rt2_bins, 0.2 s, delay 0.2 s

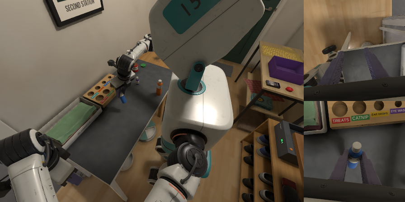R 429 -128 126, 27 -11 -96, -45 -89 -2, 29. L 413 343 179, 0 0 -100, 97 -23 0, 52. Base. Camera 137 394 728, 12 -65 -75, -97 -24 5

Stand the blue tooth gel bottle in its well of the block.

0 138 118 131 120 110 135 219 128 128 128 128 128 128 152 128 128 128
